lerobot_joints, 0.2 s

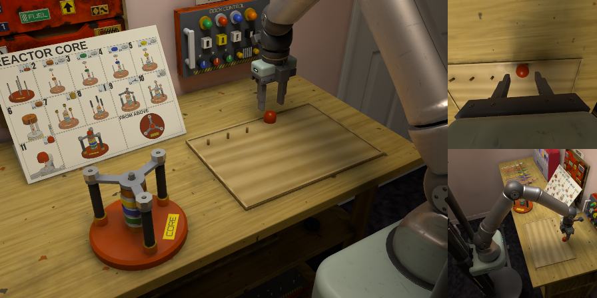R joints -10 35 -18 95 13 52 -16, 586 -34 923, 0 0 -100, 3 -100 0, 52. Torso joints 502. Base. Camera -211 582 1479, 70 -42 -58, -51 -86 1
{"j1.pos": -9.6, "j2.pos": 35.3, "j3.pos": -18.1, "j4.pos": 95.3, "j5.pos": 13.2, "j6.pos": 51.5, "j7.pos": -15.6, "grip.pos": 48, "t1.pos": 502.0, "forward.pos": 0.0, "left.pos": 0.0, "turn_left.pos": 0.0}

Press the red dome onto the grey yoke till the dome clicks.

{"j1.pos": -9.4, "j2.pos": 36.1, "j3.pos": -17.8, "j4.pos": 95.7, "j5.pos": 13.5, "j6.pos": 50.3, "j7.pos": -15.8, "grip.pos": 48, "t1.pos": 502.0, "forward.pos": 0.0, "left.pos": -0.2, "turn_left.pos": 0.0}
